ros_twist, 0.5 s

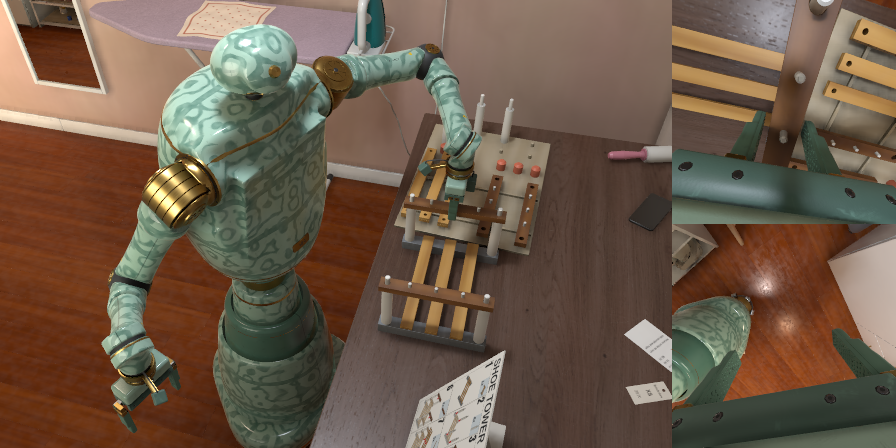R 139 -479 120, 0 0 -100, 0 -100 0, 110. L 373 347 166, 0 0 -100, -36 93 0, 44. Base. Camera 888 -794 1305, -45 56 -70, 80 60 -3

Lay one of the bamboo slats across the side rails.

right_twist: {linear: {x: 0.000, y: 0.000, z: 0.000}, angular: {x: 0.00, y: 0.00, z: 0.00}}
right_gripper: {position: 0.110}
left_twist: {linear: {x: -0.025, y: 0.051, z: 0.088}, angular: {x: 0.00, y: 0.00, z: 0.36}}
left_gripper: {position: 0.044}
cmd_vel: {linear: {x: 0.000, y: 0.000}, angular: {z: 0.000}}
